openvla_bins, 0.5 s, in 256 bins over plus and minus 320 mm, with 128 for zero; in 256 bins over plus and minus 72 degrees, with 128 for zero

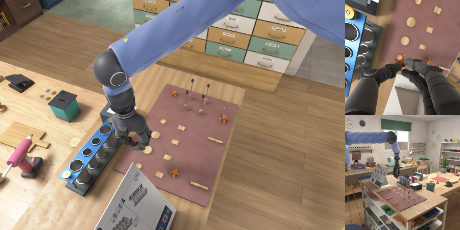R -134 103 864, 5 61 79, 99 7 -12, 3, tips 0 -14 177, 15 13 179, -15 8 176. Base. Camera 909, 2 -63 -77

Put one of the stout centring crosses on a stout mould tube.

80 147 106 128 124 123 0 128 128 128 128 128 128 128 128 128 128 128 128
